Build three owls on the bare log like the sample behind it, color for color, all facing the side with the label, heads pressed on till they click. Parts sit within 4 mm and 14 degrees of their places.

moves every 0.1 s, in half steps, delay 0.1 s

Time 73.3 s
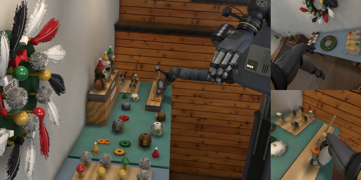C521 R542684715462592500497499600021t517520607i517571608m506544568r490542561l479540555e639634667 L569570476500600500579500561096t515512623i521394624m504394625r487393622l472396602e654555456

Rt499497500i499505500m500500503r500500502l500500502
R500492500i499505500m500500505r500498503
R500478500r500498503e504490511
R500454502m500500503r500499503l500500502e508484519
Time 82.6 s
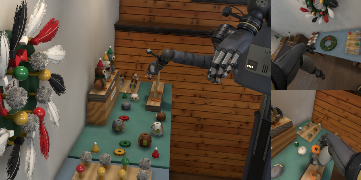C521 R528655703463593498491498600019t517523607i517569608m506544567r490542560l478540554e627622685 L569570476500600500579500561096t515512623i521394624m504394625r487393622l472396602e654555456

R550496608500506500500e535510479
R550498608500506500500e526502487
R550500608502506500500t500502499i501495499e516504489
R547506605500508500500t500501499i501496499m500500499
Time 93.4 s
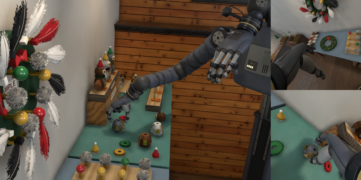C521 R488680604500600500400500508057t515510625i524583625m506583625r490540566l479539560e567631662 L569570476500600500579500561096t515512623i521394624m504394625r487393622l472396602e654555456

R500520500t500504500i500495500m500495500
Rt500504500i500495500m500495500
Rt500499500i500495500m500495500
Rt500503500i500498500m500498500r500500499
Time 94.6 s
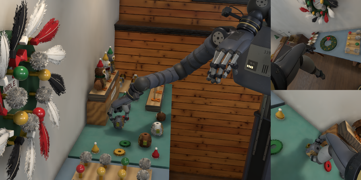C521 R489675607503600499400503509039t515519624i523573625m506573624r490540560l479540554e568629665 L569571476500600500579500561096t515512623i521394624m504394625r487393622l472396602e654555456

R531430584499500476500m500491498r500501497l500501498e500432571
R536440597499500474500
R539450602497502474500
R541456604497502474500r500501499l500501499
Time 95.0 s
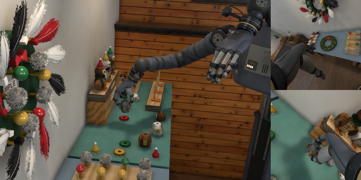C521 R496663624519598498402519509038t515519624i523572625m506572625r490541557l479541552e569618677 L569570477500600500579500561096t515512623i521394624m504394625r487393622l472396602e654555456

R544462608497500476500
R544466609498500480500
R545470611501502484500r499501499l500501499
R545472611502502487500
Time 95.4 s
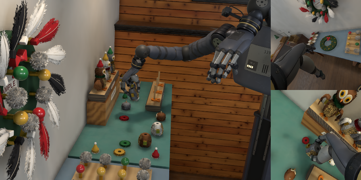C521 R506655647534594496406534509038t515519624i523572625m507572625r490542557l478542552e579611688 L569571476500600500579500561096t515512623i521394624m504394625r487393622l472396602e654555456

R545474613500502490500
R547476613500502492500
R549478613
R549480615
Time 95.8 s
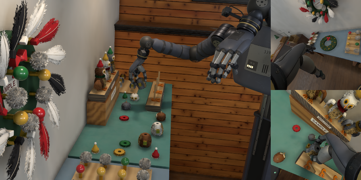C521 R516649671539592495409540511038t515519624i523572625m507572625r490542556l478542551e593612692 L569570476500600500579500561096t515512623i521394624m504394625r487393622l472396602e654555456

R549482613500502502500
R548482611501502506500
R548484611504502509500
R549486613502502512500
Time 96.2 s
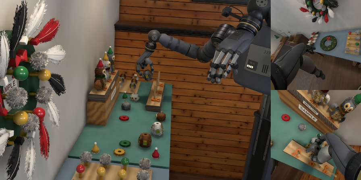C521 R526645696536593495408537512038t515519624i523572625m507572625r490542556l478542551e606613693 L569570476500600500579500561096t515512623i521394624m504394625r487393622l472396602e654555456

R551488612503502514500
R551488612504502518500e538516488
R550492610504502522500e531522484
R550496608505502526500
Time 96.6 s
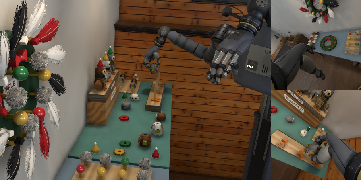C521 R537643720524597496404525514038t515519624i523572625m507572625r490542556l478542551e616615692 L569570476500600500579500561096t515512623i521394624m504394625r487393622l472396602e654555456

R550502606505500527500
R548506599505500527500
R537514574506502521500
R521518547505502513500
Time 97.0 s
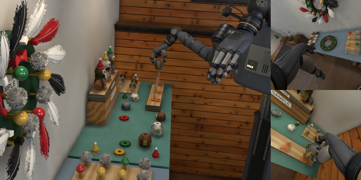C521 R547643743504600499401504515038t515519624i523572625m507572625r490542556l478542551e622617690 L569570477500600500579500561096t515512623i521394624m504394625r487393622l472396602e654555456

R508514521
R501504504500500502500
hold
hold
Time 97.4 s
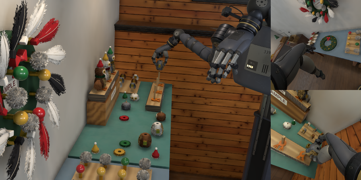C521 R548646747500600500401500516038t515519624i523572625m507572625r490542556l478542551e622618689 L569571476500600500579500561096t515512623i521394624m504394625r487393622l472396602e654555456

hold
hold
R500502500
R500506500
R500510500502500502500
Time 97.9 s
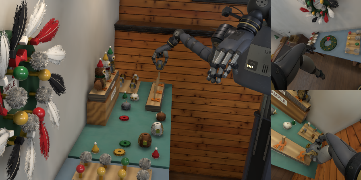C521 R548646747500600500401500516038t515519624i523572625m507572625r490542556l478542551e622618689 L569570476500600500579500561096t515512623i521394624m504394625r487393622l472396602e654555456

R500512498
R500510498i500492499m499491498r500501500
R500508500
R500508502
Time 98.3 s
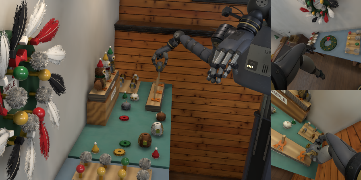C521 R548648747499600501401499516038t515519624i523572625m506572625r490543556l478542551e623620688 L569570476500600500579500561096t515512623i521394624m504394625r487393622l472396602e654555456

R500508500
R500508500
R500508500
R500512500
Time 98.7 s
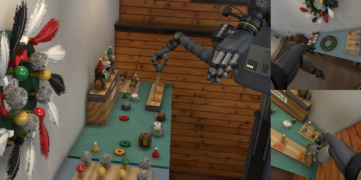C521 R548650747499600501401499516038t515519624i524572625m506572625r490543556l478542551e623620688 L569570476500600500579500561096t515512623i521394624m504394625r487393622l472396602e654555456

R500514500
R500508500
hold
hold
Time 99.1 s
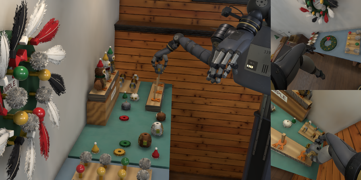C521 R548652747499600501401499516040t515518624i524573625m506573626r490543556l478542551e622621687 L569570477500600500579500561096t515512623i521394624m504394625r487393622l472396602e654555456

hold
hold
R500514500
R500528500
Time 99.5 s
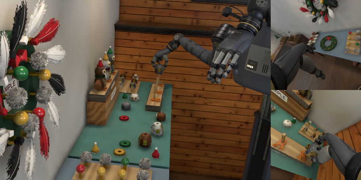C521 R548652747499600501401499516042t515516624i524574626m506574626r490543556l478542551e622621687 L569570476500600500579500561096t515512623i521394624m504394625r487393622l472396602e654555456

R502534500
R502534500
R500536500
R500538500
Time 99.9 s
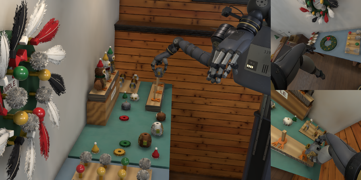C521 R548659747499600501401499516045t515515624i524575626m506575626r490543556l478542551e622623685 L569570476500600500579500561096t515512623i521394624m504394625r487393622l472396602e654555456

R500538500
R500536500
R500534500
R500530500
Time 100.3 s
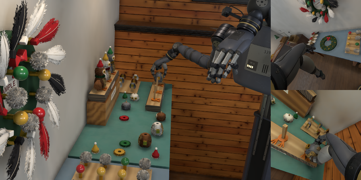C521 R548667747499600501401499516045t515515624i524575626m506575626r490543556l478542551e621625684 L569570476500600500579500561096t515512623i521394624m504394625r487393622l472396602e654555456

R500518500
hold
hold
R502500500t501512498i499495499m500494498
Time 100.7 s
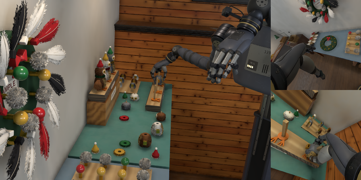C521 R548671747499600501401499516045t515515624i524575626m506575626r490543556l478542551e620626683 L569570476500600500579500561096t515512623i521394624m504394625r487393622l472396602e654555456

R502498500t500499500i500499500m500499500
Rt500498500i500501500m500501500
Rt500498500i500502500m500502500
Rt500497500i500504500m500504500
Rt500495500i500507500m500507500r500499502l500499501
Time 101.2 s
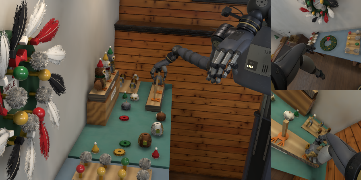C521 R548671747499600501401499516051t515512624i524578626m506578626r490543556l478542551e620627683 L569570476500600500579500561096t515512623i521394624m504394625r487393622l472396602e654555456

Rt500498500i500505500m500505499r500500504l501498505
R498494500t500497500i499506500m500506499r500499505l500499503
R498480500t500496500i499505500m500505500r500499503l501498505
R500464500t500497500r500497504l500500503
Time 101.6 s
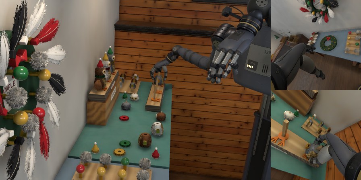C521 R548671747499600501401499516060t515509624i524584626m506584625r490542560l478541554e620626683 L569570476500600500579500561096t515512623i521394624m504394625r487393622l472396602e654555456

R500450498l500500502
R493446485499498496500r500499503l500500502
R480456459498496488500r500500502
R470472432496492478500
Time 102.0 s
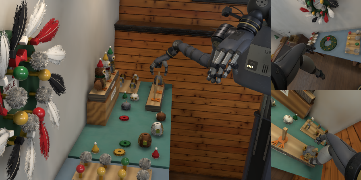C521 R547661745500600501401500515067t515506624i524588626m506588626r490540564l478540558e622624685 L569570476500600500579500561096t515512623i521394624m504394625r487393622l472396602e654555456

R462482410497490472500r500501502
R459488394497490472500l501499501
R463492387497490474500r500500501
R467496386497488476500
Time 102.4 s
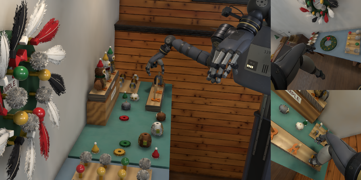C521 R540656724521598499403521508067t515506624i524588626m506588626r490540566l478539559e619622687 L569571476500600500579500561096t515512623i521394624m504394625r487393622l472396602e654555456

R471498385498488480500
R473500385499488484500
R475500385497488486500
R479502384498490488500
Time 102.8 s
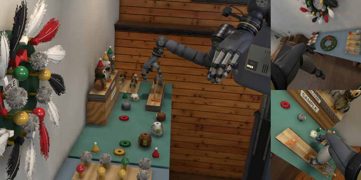C521 R534656702534594502406534500067t515506624i524588626m506588626r490540566l479539560e615622687 L569570476500600500579500561096t515512623i521394624m504394625r487393622l472396602e654555456

R483504383498490492500
R487504384499488496500
R491506383498488500500
R495506383498488502500
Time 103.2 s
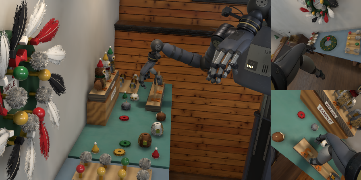C521 R531656676540592505409540492067t515506624i524588626m506588626r490540566l479539560e609625685 L569570476500600500579500561096t515512623i521394624m504394625r487393622l472396602e654555456

R497508382499488504500
R499510384498490509500e480528473
R503510383496490513500
R508512384495488515500
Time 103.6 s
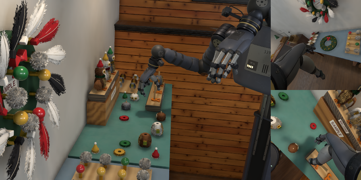C521 R530658651536593508408537484067t515506624i524588626m506588626r490540566l479539560e604629681 L569571476500600500579500561096t515512623i521394624m504394625r487393622l472396602e654555456

R510514386493488518500
R514518385492488520500
R516520387493488524500
R519524390491490526500
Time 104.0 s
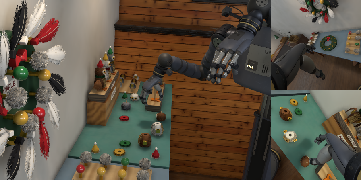C521 R532662625523597507406524474067t515506624i524588626m506588626r490540566l479539560e603635674 L569570476500600500579500561096t515512623i521394624m504394625r487393622l472396602e653555456

R523532398491490526500
R524536414490492522500
R517536444493494516500
R511530471496498509500
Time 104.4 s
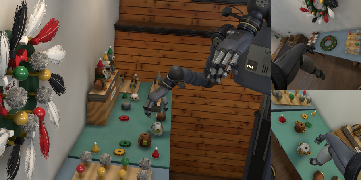C521 R535668603504600502406504467067t515506624i524588626m506588626r490540566l479539560e610642666 L569570476500600500579500561096t515512623i521394624m504394625r487393622l472396602e653555456

R504516491
hold
hold
R500500500
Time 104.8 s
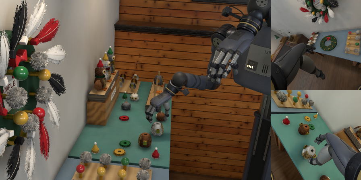C521 R536672599500600500406500466067t515506624i524588626m506588626r490540566l479539560e614643664 L569570476500600500579500561096t515512623i521394624m504394625r487393622l472396602e653555456

R500506500t500505500i500497500m500495500
R498520502
R498534502t500505500i500497500m501495500
R498544502t500504500i500496500m501494500
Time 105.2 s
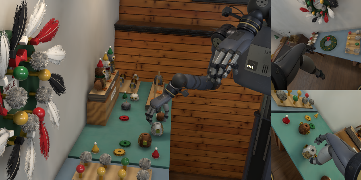C521 R536675599500600500406500466059t515510624i524585626m506584626r490540566l479539560e614643664 L569570476500600500579500561096t515512623i521394624m504394625r487393622l472396602e654555456

R500544500t500504500i500496500m500494500
R500530500t500504500i500496500m500494499
R500516500t500504500i500496500m500494499
Rt500499500i500495500m500499500
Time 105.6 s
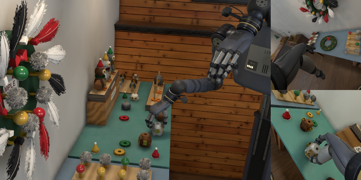C521 R536683599500600500406500466050t515514624i523580626m506577625r490540566l479539560e617643663 L569570476500600500579500561096t515512623i521394624m504394625r487393622l472396602e654555456

Ri500495500
Ri500494500
Rt500502500i500498500m500499500
Rt500511499i500495499m500495499r500500498l500500499
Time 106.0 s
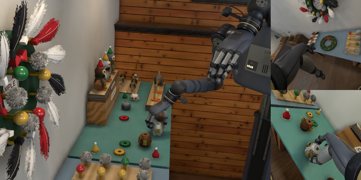C521 R536683599500600500406500466049t515512624i524575626m506577626r490540566l479539560e617644663 L569571476500600500579500561096t515512623i521394624m504394625r487393622l472396602e654555456

Rt501519497i499492498m500491497r500500497l501500497
R500494502t501523496i499489498m500489497r500500497
R500476502r500500497l501501497
R496454511t502522496i499488498m499488497r500500497
R488434533r500500497l500500498
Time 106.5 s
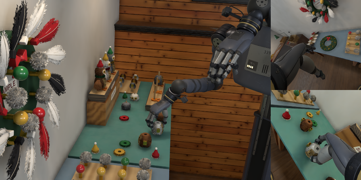C521 R536680600500600500406500466042t515517624i524574625m507574625r490540562l479539556e616643664 L569571476500600500579500561096t515512623i521394624m504394625r487393622l472396602e654555456

R481424557500502500500r500500497l500500498
R477428578500504500500
R477438592500504500500r500501497l500501498
R481446598500506500500t502518497i499491498m500492498l500501498
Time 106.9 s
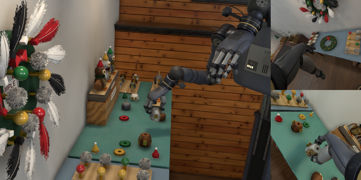C521 R532666611500600500405500467039t515518624i524572625m506572625r490540560l479540554e613638672 L569571476500600500579500561096t515512623i521394624m504394625r487393622l472396602e654555456

R483452601502506500500t501514498i499493499m500494499
R486456605502506500500t501513498m500495499r500501499l500501499
R491462608500506500500m500494498l500501499
R496466611500506500500t501516497i500491498m500493498r499501499
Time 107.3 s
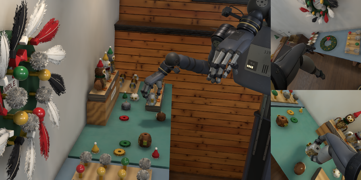C521 R529655633500600500404500471039t515518624i523572625m506572625r490541557l478541552e617628682 L569570476500600500579500561096t515512623i521394624m504394625r487393622l472396602e654555456

R500468612502506500500t501518496m499492497r499501499
R502470612502506500500t501519496i499490497m499491497r500501499e534480508
R506474611500506500500t502522495i499487497m499488497r500502499e529504490
R512478612500506500500e525502493
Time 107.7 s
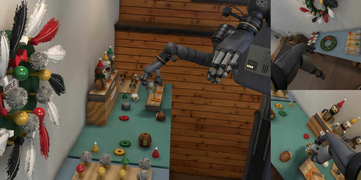C521 R528647661500600500403500476038t515519624i523571625m506572625r490542556l478542551e626621686 L569570477500600500579500561096t515512623i521394624m504394625r487393622l472396602e654555456

R516480613502508500500e519502494
R520484612502508500500e510508490
R524488611500506500500t502520496i499490498m500491497e511500496
R530490610500506500500t501516497i499492499m500493498
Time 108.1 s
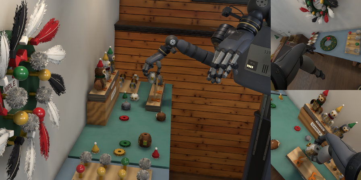C521 R532643685500600500402500481037t515518624i524570625m506571625r490543556l478542551e630622684 L569570476500600500579500561096t515512623i521394624m504394625r487393622l472396602e654555456

R534494608502506500500t502518497e509492504
R536500601502506500500t502521496i499490498m500491498e499510494
R535508585t502523495i498488497m500490497e499508494
R526516558500504500500
